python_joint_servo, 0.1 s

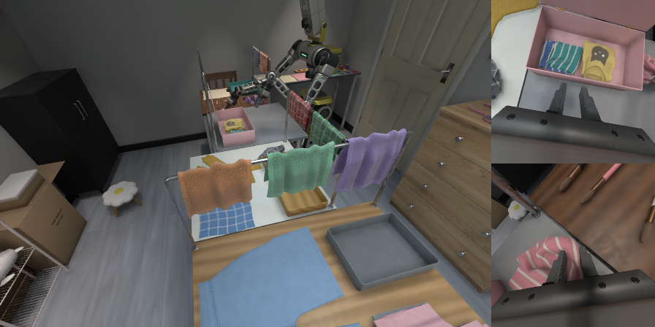R joints 44 0 1 37 -23 -49 47, 665 -280 810, 54 -28 -79, -58 -81 -11, 25. L joints 26 8 -23 114 5 -106 25, 495 135 990, 53 -1 -85, -1 -100 0, 26. Torso joints 486. Base. Camera 812 1452 1583, -12 -76 -64, -98 21 -6
right.servo_j([0.772, -0.004, 0.009, 0.643, -0.393, -0.857, 0.828])
right.gripper.move(0.025)
left.servo_j([0.460, 0.133, -0.402, 1.984, 0.093, -1.843, 0.431])
left.gripper.move(0.026)
torso.move(0.486)
base.move(0.000, 0.000, 0.000)

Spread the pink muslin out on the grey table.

right.servo_j([0.778, -0.006, 0.008, 0.633, -0.396, -0.854, 0.833])
right.gripper.move(0.024)
